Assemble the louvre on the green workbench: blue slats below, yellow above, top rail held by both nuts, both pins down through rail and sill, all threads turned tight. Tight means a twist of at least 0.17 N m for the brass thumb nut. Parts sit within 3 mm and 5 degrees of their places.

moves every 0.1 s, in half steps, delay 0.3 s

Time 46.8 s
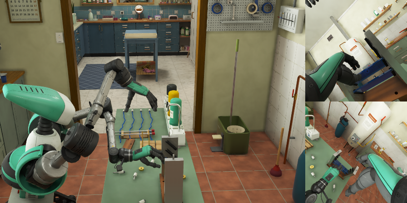C521 R488631566499600499597501522096t515488623i521606624m504606625r487607622l472604602e440629492 L507704577578563502437578502019t515470624i523437625m506436626r490459563l478461557e431662656

L469504613498498521500r500501501e410488594
Re497496500 L475502615499498528500r500501501e398484585
L480500614499500533500e391484575
L484500613499500536500e395492560
L485498615498498538500
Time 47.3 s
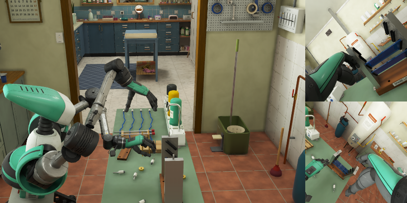C521 R488631566499600499597501523096t515488623i521606624m504606625r487607622l472604602e439628492 L497706605569572502428569501019t515470624i523436625m506436626r490459565l479461559e410659680

L485498615498498538500e408516543
L486496612498500538500
L484500613498500538500e436526525
L484502613498500538500e452520516
L484504613498500538500e469512508
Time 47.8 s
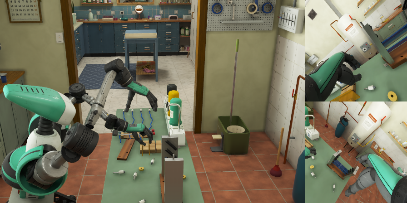C521 R488631566499600499597501523096t515488623i521606624m504606625r487607622l472604602e439628492 L492706634544590502410544500019t515470624i523436625m506436626r490460566l479461559e386660692

L487502611498500538500e481502504
L486514602499500536500e494504502
L486528589500500530500e503504500
L491542559500500520500e506508501
L496544528500500510500
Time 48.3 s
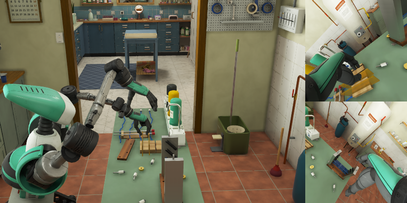C521 R488631566499600499597501523096t515488623i521606624m504606625r487607622l472604602e439629492 L487708665510599500401510499019t515470624i523436625m506436626r490460566l479461559e378663695

L499532506
hold
hold
L499498498
hold
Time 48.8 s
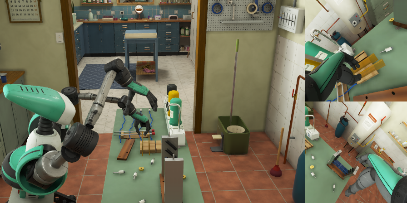C521 R488631566499600499597501523096t515488623i521606624m504606625r487607622l472604602e439629492 L486716673500600500400500499019t515470624i523436625m506436626r490460566l479461559e379665695

hold
L500512500
L500526500
L500536500
L500538500
L499536498e501518504
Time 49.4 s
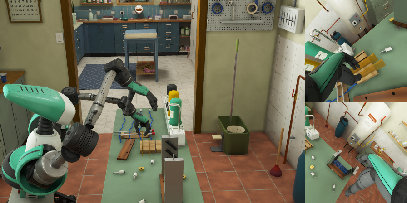C521 R488631566499600499597501523096t515488623i521606624m504606625r487607622l472604602e439629492 L486718673501600500400501499019t515470624i523436625m506436626r490460566l479461559e379666695

L499532498
L500518500
hold
hold
Lm500498500
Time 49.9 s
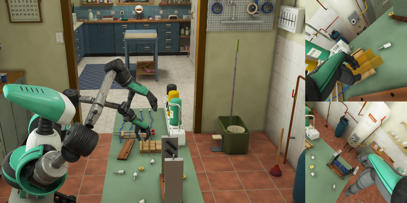C521 R488631566499600499597501523096t515488623i521606624m504606625r487607622l472604602e439629492 L486726673501600500400501499018t515470624i523436625m506438625r490460566l479461559e380669696

Lt500497500i500502500m500502500
Lt500495500i500505500m500504500
L500500500500502500500t500495500
Lt500495500i500505500m500504500
L500498500500500500500t500495500i500505500m500504500
L500500500500498500500t500495500i500505500m500504500
Lt500495500i500505500m500505500
